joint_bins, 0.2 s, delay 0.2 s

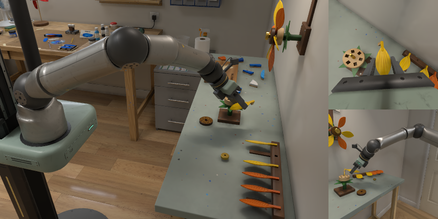R joints 10 60 61 94 -104 45 -125, 674 309 117, 63 19 -75, 56 -78 28, 43. Torso joints 520. Camera 638 -639 658, -23 82 -53, 97 26 -1

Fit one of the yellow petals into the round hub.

122 115 128 145 120 144 128 78 128
